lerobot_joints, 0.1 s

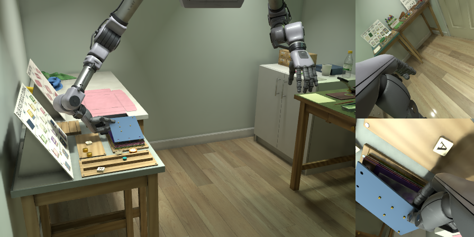R joints -14 38 50 78 -94 38, 65 -429 74, -29 96 -4, -18 -10 -98, 0, tips 15 41 124, 21 53 126, 5 53 125, -12 42 56, -28 40 51. L joints -55 26 143 -1 -51 26, 217 314 266, 0 0 -100, -100 0 0, 96, tips 15 12 123, 26 -105 124, 5 -106 125, -16 -106 122, -40 -102 103. Torso joints 784. Base. Camera 1489 -252 595, -94 7 -33, 8 100 0
{"right_j1.pos": -13.9, "right_j2.pos": 37.8, "right_j3.pos": 50.0, "right_j4.pos": 78.3, "right_j5.pos": -93.9, "right_j6.pos": 37.8, "right_grip.pos": 0, "right_thumb_x.pos": 15.2, "right_thumb_y.pos": 40.9, "right_thumb_z.pos": 124.0, "right_index_x.pos": 21.0, "right_index_y.pos": 53.4, "right_index_z.pos": 125.6, "right_middle_x.pos": 5.0, "right_middle_y.pos": 52.7, "right_middle_z.pos": 125.3, "right_ring_x.pos": -11.7, "right_ring_y.pos": 42.5, "right_ring_z.pos": 55.9, "right_little_x.pos": -27.7, "right_little_y.pos": 40.0, "right_little_z.pos": 50.6, "left_j1.pos": -55.5, "left_j2.pos": 25.5, "left_j3.pos": 143.1, "left_j4.pos": -1.4, "left_j5.pos": -50.9, "left_j6.pos": 26.4, "left_grip.pos": 100, "left_thumb_x.pos": 15.0, "left_thumb_y.pos": 12.0, "left_thumb_z.pos": 123.1, "left_index_x.pos": 25.9, "left_index_y.pos": -105.4, "left_index_z.pos": 124.4, "left_middle_x.pos": 5.0, "left_middle_y.pos": -106.2, "left_middle_z.pos": 125.3, "left_ring_x.pos": -16.1, "left_ring_y.pos": -106.3, "left_ring_z.pos": 121.7, "left_little_x.pos": -39.7, "left_little_y.pos": -102.0, "left_little_z.pos": 103.2, "t1.pos": 784.1, "forward.pos": 0.0, "left.pos": 0.0, "turn_left.pos": 0.0}

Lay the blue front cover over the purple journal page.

{"right_j1.pos": -11.8, "right_j2.pos": 37.0, "right_j3.pos": 46.7, "right_j4.pos": 77.0, "right_j5.pos": -94.4, "right_j6.pos": 36.7, "right_grip.pos": 0, "right_thumb_x.pos": 17.9, "right_thumb_y.pos": 64.9, "right_thumb_z.pos": 113.2, "right_index_x.pos": 20.0, "right_index_y.pos": 37.4, "right_index_z.pos": 118.6, "right_middle_x.pos": 5.0, "right_middle_y.pos": 43.7, "right_middle_z.pos": 120.8, "right_ring_x.pos": -11.6, "right_ring_y.pos": 42.5, "right_ring_z.pos": 55.8, "right_little_x.pos": -27.3, "right_little_y.pos": 39.3, "right_little_z.pos": 51.2, "left_j1.pos": -55.5, "left_j2.pos": 25.6, "left_j3.pos": 143.1, "left_j4.pos": -1.4, "left_j5.pos": -50.9, "left_j6.pos": 26.4, "left_grip.pos": 100, "left_thumb_x.pos": 15.0, "left_thumb_y.pos": 11.9, "left_thumb_z.pos": 123.1, "left_index_x.pos": 25.9, "left_index_y.pos": -105.4, "left_index_z.pos": 124.4, "left_middle_x.pos": 5.0, "left_middle_y.pos": -106.2, "left_middle_z.pos": 125.3, "left_ring_x.pos": -16.1, "left_ring_y.pos": -106.3, "left_ring_z.pos": 121.7, "left_little_x.pos": -39.7, "left_little_y.pos": -102.0, "left_little_z.pos": 103.2, "t1.pos": 784.1, "forward.pos": 0.2, "left.pos": 0.0, "turn_left.pos": 0.0}
